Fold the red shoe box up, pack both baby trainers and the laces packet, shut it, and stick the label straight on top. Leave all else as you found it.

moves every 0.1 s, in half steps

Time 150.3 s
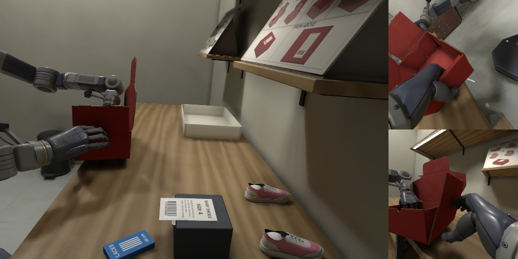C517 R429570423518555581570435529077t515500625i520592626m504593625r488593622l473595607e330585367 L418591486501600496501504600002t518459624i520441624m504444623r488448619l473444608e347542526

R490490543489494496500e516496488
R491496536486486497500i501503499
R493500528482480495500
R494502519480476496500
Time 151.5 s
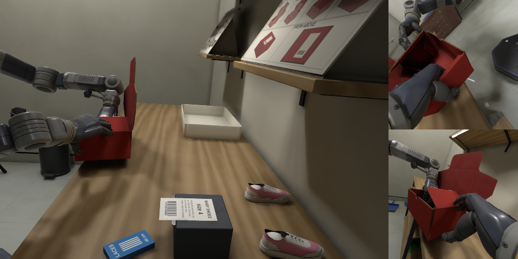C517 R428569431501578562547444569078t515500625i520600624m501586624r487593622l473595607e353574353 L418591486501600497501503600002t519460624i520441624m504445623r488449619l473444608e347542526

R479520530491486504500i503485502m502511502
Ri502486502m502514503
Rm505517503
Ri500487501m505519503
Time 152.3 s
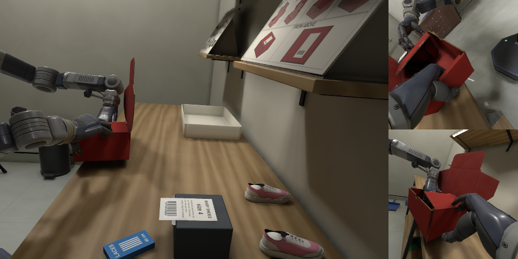C517 R428569431501579561546445570074t515500625i524595626m502583624r487594622l473595607e353574353 L418591486501600498501502600002t519460624i520441624m504445623r488449619l473444608e347542526

Ri498486501m507531501
Ri498485500m507532500
Ri497484500m508532499
Rm509533498
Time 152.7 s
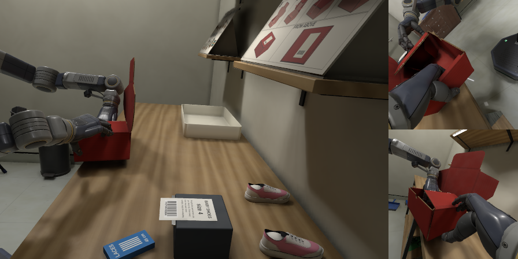C517 R428569431501579561546446570075t515500625i523596625m502584624r487594622l473595607e353574352 L418591486501600498501502600002t519460624i520441624m504445623r488449619l473444608e347542526

Ri497483501m509534498
R483518527495484504500i497482501m510534498
R487516523497482505500i497481501m511534497
R493514517496480507500i497480501m512534497
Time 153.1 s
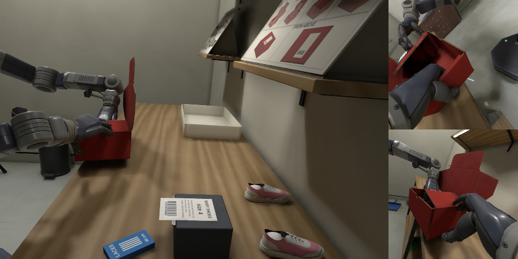C517 R428569431500579561545445570077t515500625i523597625m502586624r487594622l473595607e354573352 L418591486501600498501502600002t519460624i520441624m504445623r488449619l473444608e347542526

R499508511499480506500i497479501m513535496
R502506508501480507500i497479501
R505504507503484506500i497480500
R506504510506494506500i498482500m506522497
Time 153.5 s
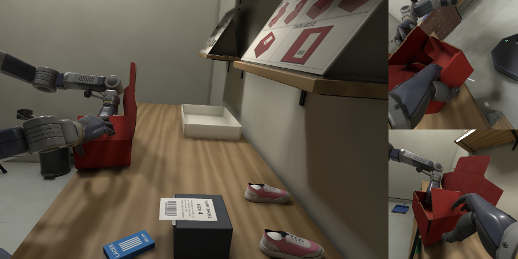C517 R429569431491577563541445573082t515500625i520583626m511611624r488594622l473595607e359571352 L418591486501600497501503600002t519459624i520440625m504445623r488449619l473444608e347542526

R514496496511510506500i500501500m494483503
R511496497513518505500i500508501m490476505
R508496502514524503500i500511501m493479503e465522510
R506498506515526502500i501511500m496490501e461524513
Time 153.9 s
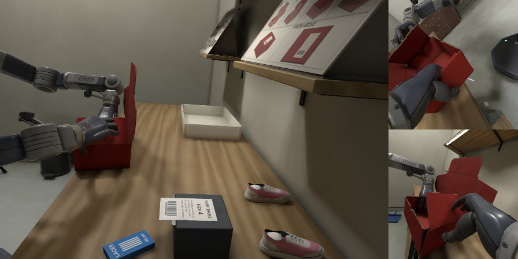C517 R432568432494570571549440563076t515500625i519581626m506600625r488594622l473595607e355574354 L418591486501600498501502600002t519459624i520440625m504444623r488448619l473444608e347542526

R504498505512524502500i501509499
R503498504510516503500i501508499
R504500502506510501500i501506499
Ri501502500
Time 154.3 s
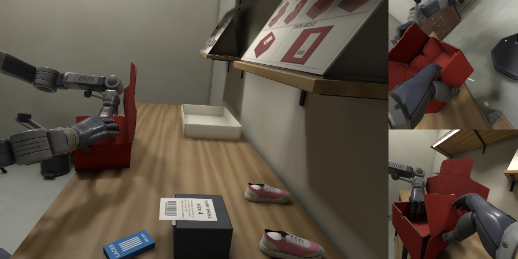C517 R433567433505564577559436550079t515500624i520593625m504593626r488594622l473595607e349578357 L418591486501600498501502600002t519459624i520440625m504444623r488448619l473444608e347542526

Ri500499500
Rt500501500
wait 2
Rt500502500
hold
R500502500
hold
Rt501501500
Ri501499501
hold
R499502502498498499500
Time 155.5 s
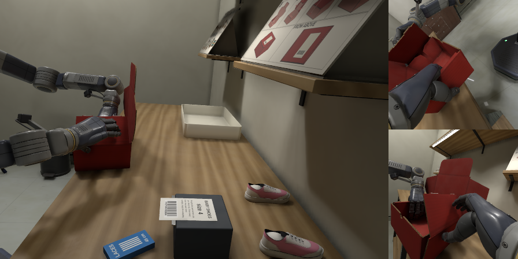C517 R434568433506564577559436549078t515501624i521594626m504593626r488594622l473595607e348578357 L418591486501600498501502600002t519459624i520440625m504444623r488448619l473444608e347542526

R499504506496494498500i500499500
R496506511492486498500t500499500
R494508515488480498500
R494510515484476496500
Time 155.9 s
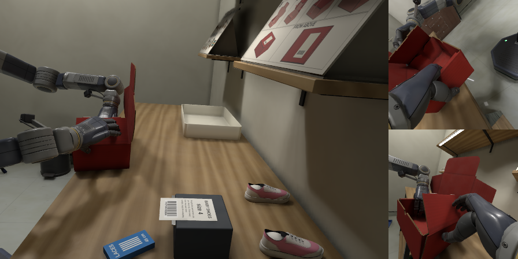C517 R433569435499568573553438558078t515501624i521593626m504593626r488594622l473595607e353575356 L418591486501600498501502600002t519459624i521440625m504444623r488448619l473444608e347542526

R495510513481476494500i500499499
R496510511481476494500
R495510509481478494500i500501500
R497508505485482494500
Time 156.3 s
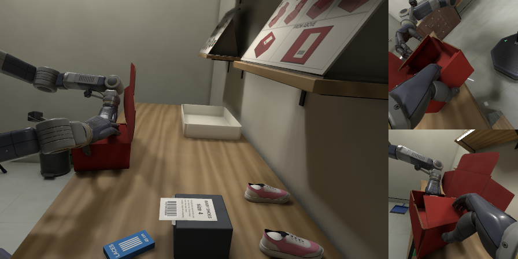C517 R432571436491577564540444573078t515500624i521592625m504594626r488594622l473595607e363569354 L418591486501600498501502600002t519459624i521440625m504444623r488448619l473444608e347542526

R498504504490488497500m501499499
R499502502494494499500
hold
hold
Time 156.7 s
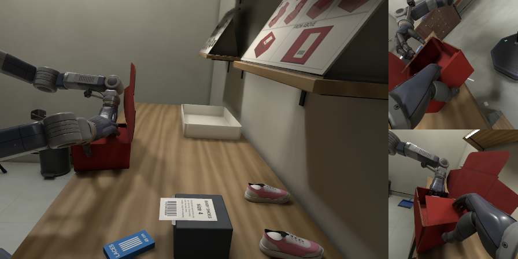C517 R432572437489581558533448579079t515500624i521594626m504594624r488594622l473595607e366567354 L418591486501600498501502600002t519459624i521440625m504444623r488448619l473444608e347542526

R499504502496494498500t500507500i500495500m500493501r500494500l500495502
R499504502493490496500t500513500i500489500m500487501r500488500l500489502
R498506504488484493500i500489500m500487501r500489500l500489502
R498508504480480491500t500502500i499500500m500499500r500496500l500497500
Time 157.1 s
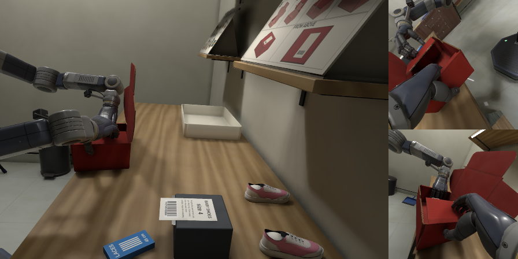C517 R431573437488584553525451584059t515511624i521584626m504585626r487585622l473584610e369564354 L418591486501600498501502600002t519459624i521440625m504444623r488448619l473444608e347542526

R500510504476476489500t500506500i500498500m500498500r500496500l500499500
R499510506477474487500t500507500i500497500m500498500r500499500e544458504
R498512508479472488500
R499512506477472487500t500505500i500496500m500497500r500499500l500496500
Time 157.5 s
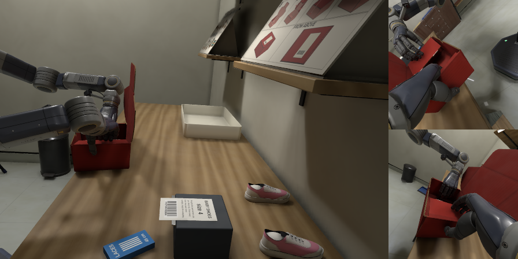C517 R431575438487593535504465594051t515517624i521581626m504584625r487583622l473583609e378556355 L418591486501600498501502600002t519459624i521440625m504444623r488448619l473444608e347542526

R500512504478474486500t500496500i500499500m500496500r500497500l500499500
R500516504478474486500t500494500m500495500
R503518504478474486500t500495500
R504518500480474487500m500496500
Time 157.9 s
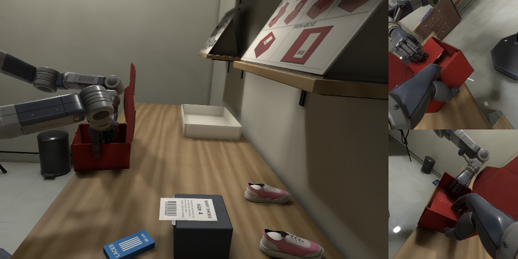C517 R432578438493598517482481597052t515513624i521580626m504581625r487581622l473582610e385549359 L418591486501600498501502600002t519459624i521440625m504444623r488448619l473444608e347542526

R502520496481476489500m500497500
R503522495482478490500
R502524492489484494500
R500526491496488498500
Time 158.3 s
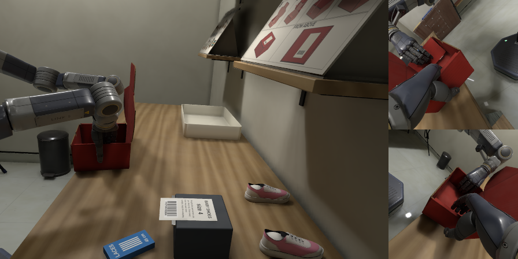C517 R432582437498600505465494594052t515513624i521581626m504579625r487581622l473582610e388545363 L418591486501600498501502600002t519459624i521440625m504444623r488448619l473444608e347542526

R501526489501490498500
R501524489503494499500
R499518493502496501500
R500512496502496501500i500499499m500500499
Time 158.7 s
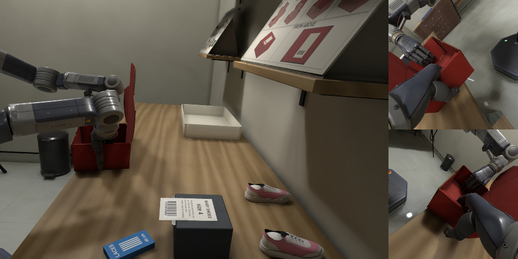C517 R433587435498600506460493592052t515513624i521581626m504579625r487581622l473582610e388547364 L418591486501600498501502600002t519459624i521440625m504444623r488448619l473444608e347542526

hold
R499502497
Ri500498500m500500501
Rm500500501
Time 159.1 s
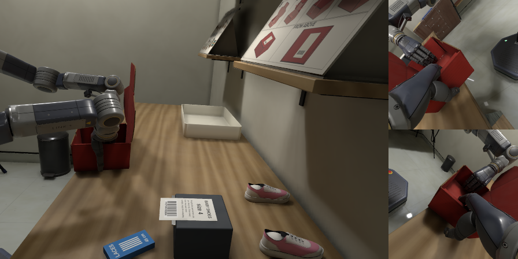C517 R433588435497600507459493591053t515513624i521581625m504580625r487581622l473582610e388547364 L418591486501600498501502600002t519459624i521440625m504444623r488448619l473444608e347542526

Rt501508500i500500501m500501501r500496500l499498500
Ri500498501m500498501r498498501
Rt501508500i502498501m499498501r498498501l499498500
Rt500506500m498498501r499498501l500498500
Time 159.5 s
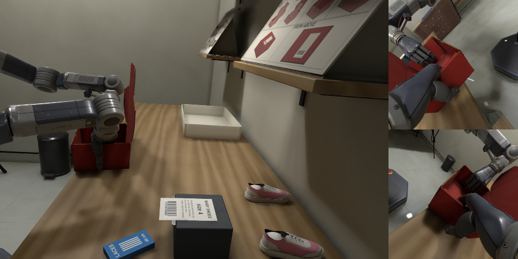C517 R433588435497600507459493591045t516520625i521581626m504579626r486578622l472580610e388547364 L418591486501600498501502600002t519459624i521440625m504444623r488448619l473444608e347542526

Ri502498501m498498501r499498501
Rt500503500m499498501r499498501l500498500
Rm500498501r499498501
Rm501498501r500498501
Ri500498501m502498501r500497500l500499500
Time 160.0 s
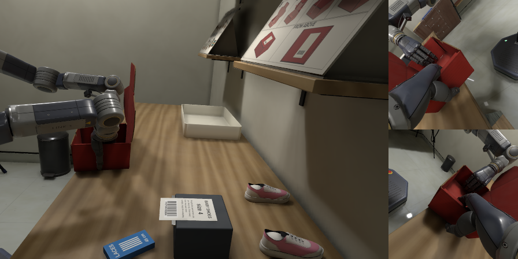C517 R433588435497600507459493591040t516525625i523580627m502578628r485575624l472578610e388547364 L418591486501600498501502600002t519459624i521440625m504444623r488448619l473444608e347542526

Rm502498501r500497500
Rr500496500
Rm500497500
Rm500497500r501497500l501499500
hold
R500500496i500498500 L496516498
R501500494 L496516500
R501502489498502499500 L495516502
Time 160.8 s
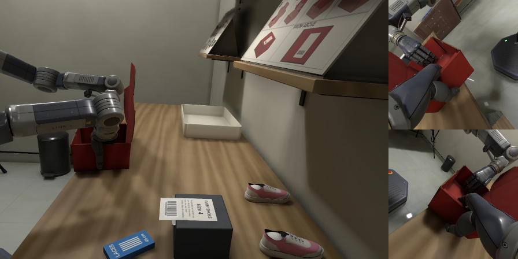C517 R433588435497600507459493591039t516525625i523580628m504577629r485573625l473576610e388547364 L418591486501600498502502600002t519458624i521440625m504444623r488448619l473444608e347542526

R503502486496502498500e502492492 L494516506
R502502483 L492518510
R503502481496500500500 L491518511t503461475m501508496
R504502480 L491518516
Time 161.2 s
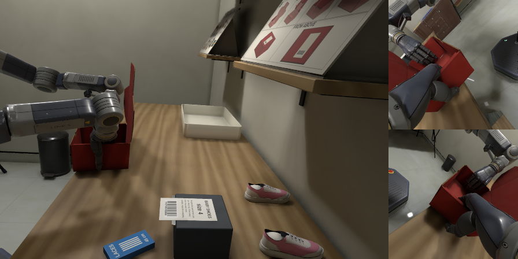C517 R433588433498600506459494591043t516525625i523584628m503581630r485577625l473576610e388546362 L418591486501600498502502600002t519457623i520439625m504443624r488447620l473444608e347542526

R504502480494502499500i499494500 L490518518
R504504480 L489518519
R506504481
Ri500492500
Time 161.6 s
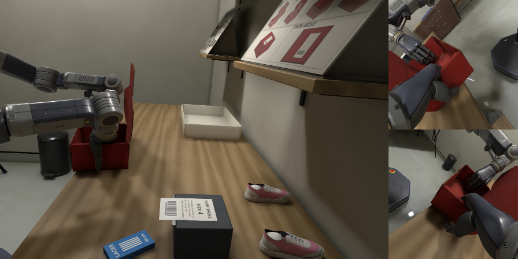C517 R433588432498600505459495591045t516525625i523586628m503583630r485579625l473576610e388546362 L418591486501600498502502600002t518457623i520438625m504442624r488446620l473444608e347542526

hold
Rm501492499
hold
Rt500502500i498503498m501505497r503503497
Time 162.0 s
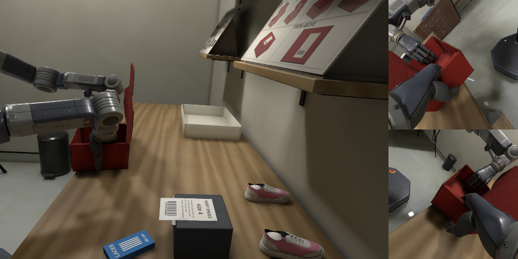C517 R433588431498600505459495591045t516525625i523586628m504584630r485580625l473576610e388546362 L418591487501600498502502600002t518457623i520438625m504442624r488446620l473444608e346542526

Rt501504500i498493499m501491497r503490497
Ri498488500m500487498r502485498
Rt500502500i499488500m500487498r501485499l499498499
Ri499491500m500490498l499498499
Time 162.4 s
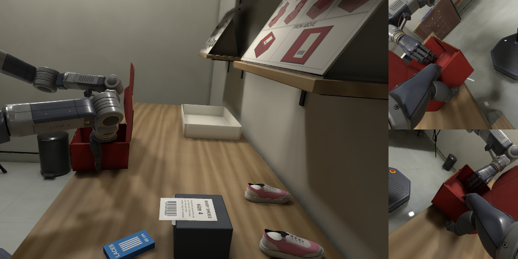C517 R433588431498600504458495591039t517529625i522584627m504582628r486578624l473576609e388546362 L418591487501600498502502600002t518457623i520438625m504442624r488446620l473444608e346542526

Rl499500500
hold
Ri500494499
Rl501500500
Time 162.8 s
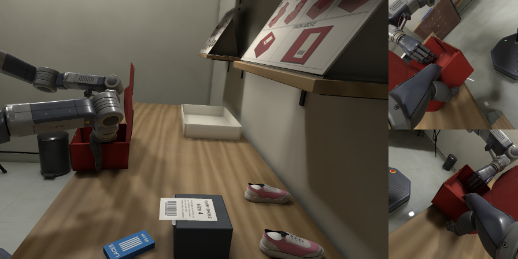C517 R433588431498600504458495591039t517529625i522584626m504581628r486577624l472576609e388546362 L418591487501600498502502600002t518457623i520438625m504442624r488446620l473444608e346542526

Ri499493499
hold
Ri499493499m501493499
hold
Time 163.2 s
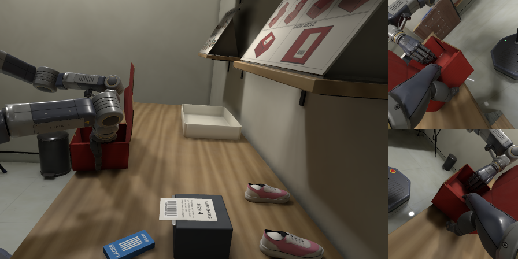C517 R433588431498600504458495591039t517529625i521584626m504581628r486577624l473576609e388546362 L418591487501600498502502600002t518457623i520438625m504442624r488446620l473444608e346542526

Rm500492498
R504502489495502497500m500492498
R505502487493502496500
R505500482489504496500i500494499
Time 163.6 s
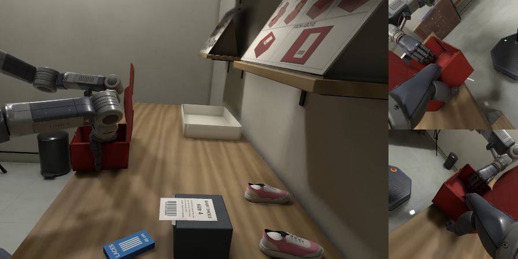C517 R433588431500600502458498591039t517529625i521584625m504581627r486577624l473576609e388545361 L418591487501600498502502600002t518457623i520438625m504442624r488446620l473444608e346542526

R507500479485504494500r501490498
R508502477483502493500
R507502479485502494500i500494499
R506500481487502495500m500492498
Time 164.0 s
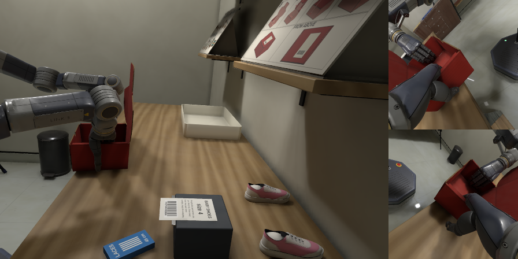C517 R434587429504600493458508591039t517529625i521584625m504581627r486577623l473576609e389543361 L418591487501600498502502600002t518457623i520438625m504442624r488446620l473444608e346542526

R506500481490504497500i499493499m500491497r502490499
R508502482
R508504482
R508504482496502498500m501490498r501489498
Rl499500500
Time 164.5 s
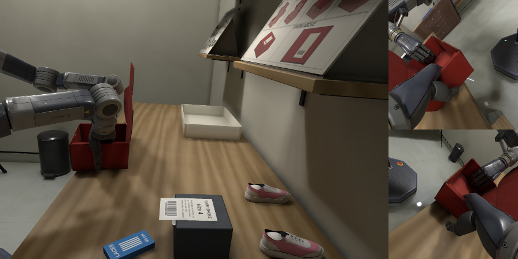C517 R434587429504599491459510590040t517529625i521585624m504582626r487578624l473576609e389543361 L418591487501600498502502600002t518457623i520438625m504442624r488446620l473444608e346542526

hold
Rt498502500i500498501m500498499r501495498l500496500
R507504483t499504499i500495501m500496499r501498498l500502500 L490518518
R505504487500504500500t500517494i500487500m500491498r501495498 L492518514
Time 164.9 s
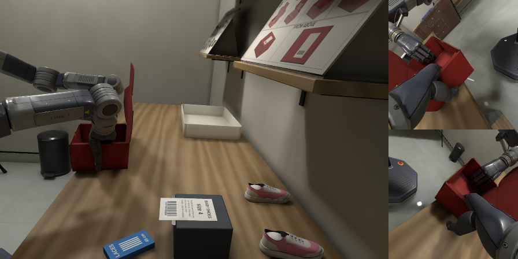C517 R434587428505599490458511590040t516530624i521587625m504584626r486581623l472577609e389543361 L418591487501600498502502600002t518457623i520438625m504442624r488446620l473444608e346542526

R505504491504504502500t503531486i500477498m500486497r501494498 L494518511
R503504495505502503500t505535481i499471496m501483496r501493498l500498500 L494518506
R502504496508502502500t503522487r501493499 L496518503
R502504496510502503500t501509496i499475495m501486496r501494499l500497500 L496518498
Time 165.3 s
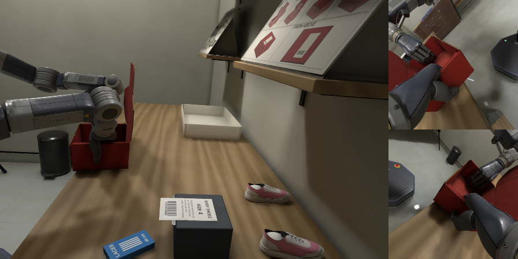C517 R433588430502600496459504591004t518559612i521578625m504577625r487575621l472576609e388544361 L418591486501600498501502600002t519457623i521439625m504442624r488446620l473444608e347542526

R503504499511500504500t501509495i500475494m500486496l500497500 L497518496
R501504503509500505500t501511493r500495500l500497500 L497518496
R499504506509500505500t502514492m500488497r500497500l500497500
R498504508511500504500t502515491i499479495r500497500l500497500
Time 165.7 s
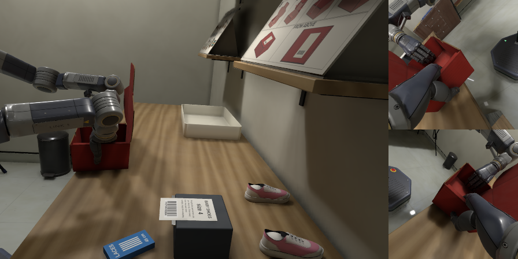C517 R433588430498600504459496591002t519556615i521574625m504573625r488571621l472573609e388546362 L418591486501600498501502600002t519458623i521439625m504443623r488447620l473444608e347542526

R496506511511500504500t502517489r500497500l500497500
R497508514510500503500m500492497
R496510516510500503500r500497500l500501500
R496514516509500505500
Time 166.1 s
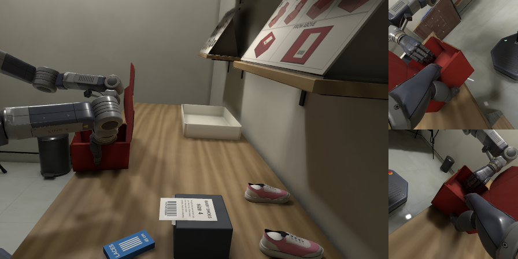C517 R433588431496600509460490591002t519553616i521571625m504570624r488569621l473571609e387547362 L418591486501600498501502600002t519458623i521440625m504443623r488447620l473444608e347542526

R496520516
R496526516t501519489i500482494m501492497l500499500e495508504
R496532516i500482495r500501500l500498500e497508505
R497536514
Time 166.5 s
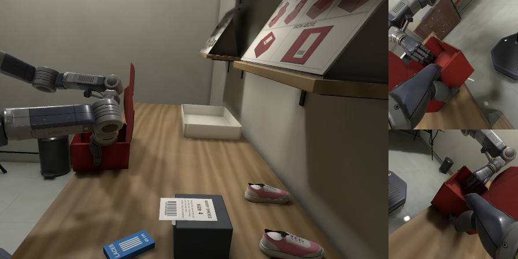C517 R433589432496599511460488591002t520551617i521569624m504567623r488568621l473571609e387547362 L418591486501600498501502600002t519458623i521440625m504444623r488447620l473444608e347542525

R495540513
R495542513t501521487r500499500l500501500
R495544513
R495544513
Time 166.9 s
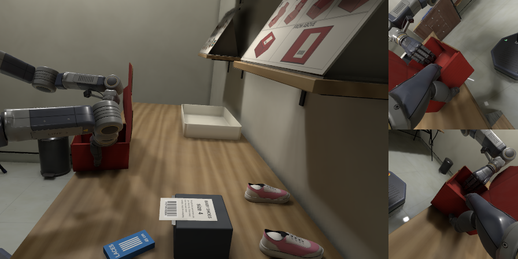C517 R433590432495599512460487591002t520550617i522568624m505566623r488568621l473571609e387547363 L418591486501600498501502600002t519458623i521440625m504443623r488447620l473444608e347542525

Rr500501500
hold
hold
Rt500512494i499493498m500498500
R496536511t500501500i500500501m500500501r500499500
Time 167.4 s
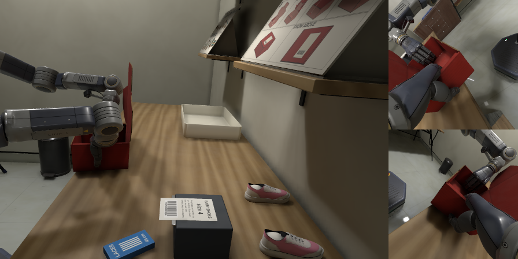C517 R433591432495599512460488591003t520548618i521567624m505566623r488569621l473572609e387548363 L418591486501600498501502600002t519458623i521440625m504443623r488447620l473444608e347542525

R496530511496500500500t500499500i500502500m500502500r500501500l500502500
R495518509t499499500i501504501m500504500r500503500l500503500
R496510507496500498500t499499499i500505500m500505500r500504500l500505500
R496504507494500499500t498486503i500510501m500509501r500508500l500508500
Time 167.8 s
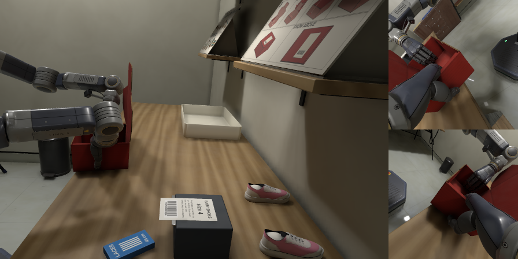C517 R433591433496599510460489591012t520544619i522572624m505570623r487572621l473576609e387548363 L418591486501600498501502600002t519458623i521440625m504443623r488447620l473444608e347542526

R496498507494500499500t496467505i500521500m500517502r500515500l500515500
R497488505495500497500t495461505i500521501m500518502r500516500l500514499
R498468504t497475502i500510500m500511501l500508499
R497450501496500498500i499499500
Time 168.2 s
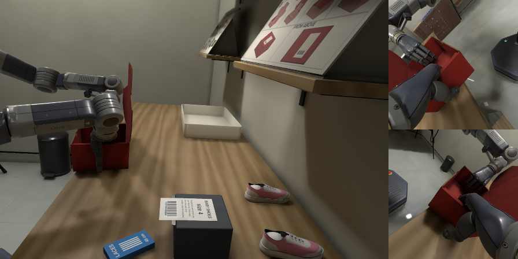C517 R432587434497600508460492591068t516508624i522592625m505588625r487588621l473591609e387547363 L418591486501600498502502600002t519458623i521439625m504443623r488447620l473444608e347542526

R497430501e515468494
R499414502e517460494 L496516498
R492416498500504500500t500499500e511468488 L496512498
R483428493502510501500e501482478 L496504498500498500500
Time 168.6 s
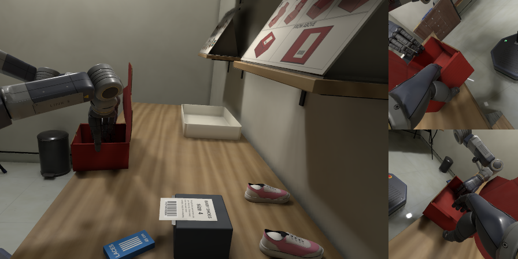C517 R432570434498600506461493592068t515506624i521589625m505588625r487589621l472591609e390540360 L418591486501600498502502600002t519458623i521439625m504443623r488447620l473444608e347542526

R470448479504518502500 L496492498500496500500
R458466468503526504500 L496480495500496500500
R448478462503532504500 L497472494498500499500
R443486459505534503500 L498474492498506499500
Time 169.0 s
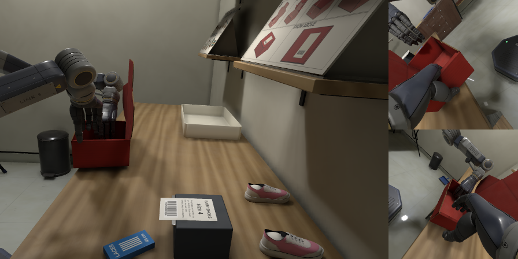C517 R424562428497600509479491597069t515505624i521589625m505588625r487589621l472591609e384543349 L418588485500600498500502600002t519458623i521439625m504443623r488447620l473444608e347542527

R443490459505534503500 L502484485498518499500
R444490457504534505500e438534450 L507492479500528500500
R445490458504534505500e437530454 L508496477500532500500
R445490458503534504500 L505498478501530498500
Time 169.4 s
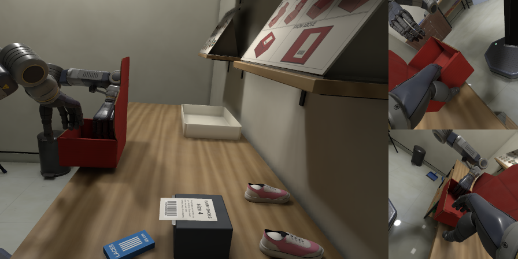C517 R410559417498599514509486599069t515505624i521589625m505588625r487589621l472591609e370552338 L420585481500600498521502598002t519458623i521439625m504443624r488447620l473444608e353537521

R443490459504534502500 L502500483499524497500
R442490461505534503500 L501500489498516499500
R442490461504534505500
R444490460503532504500
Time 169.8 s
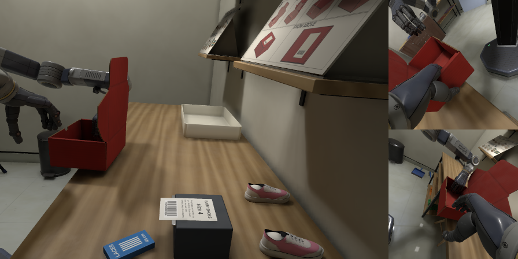C517 R398557408500598518535483592069t515505624i521589625m505588625r487589621l472591609e353560332 L420586478500600498530502595002t519458623i521439625m504443623r488447620l473444608e357535516

R448490462503532504500e433522488
R452490467503530504500 L497498501
R463492475501520503500
R477496483502512501500
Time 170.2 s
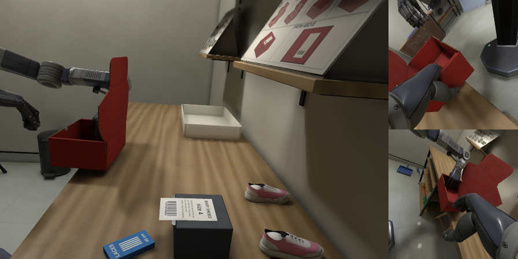C517 R389555402502598519552482584069t515505624i521589625m505588625r487589621l472591609e340565331 L420585478500600498530502595002t519458623i521439625m504443624r488447620l473444608e357535516

R488498493502506501500
hold
R497500501
hold
hold
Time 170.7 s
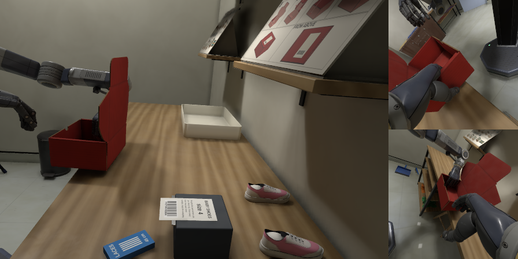C517 R389555401502598520553482583069t515505624i521589625m505588625r487589621l472591609e338566331 L420586478500600498530502595002t519458623i521439625m504443624r488447620l473444608e357535516

B505496502
B512489504
B521482507
B530475510
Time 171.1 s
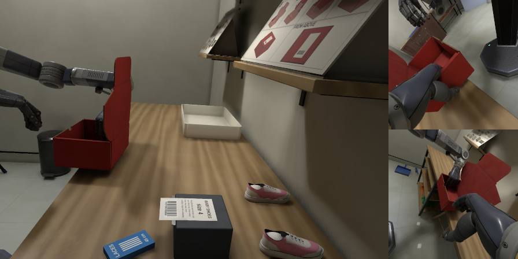C517 R394555400502598520552482583069t515505624i521589625m505588625r487589621l472591609e345566329 L425585478501600498529502596002t519458623i521439625m504443624r488447620l473444608e362535514

B537469512
B542464513
B546461515
R496498498 B549459516
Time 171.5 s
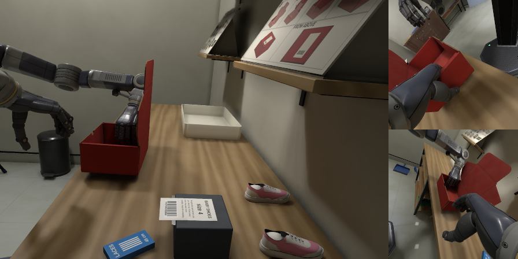C517 R418555394501598520549482585069t515505624i521589625m505588625r487589621l472591609e371566322 L445586473500600498525502597002t519458623i521439625m504443624r488447620l473444608e380535507

B550459516
B548460516
B545462515
B541465514
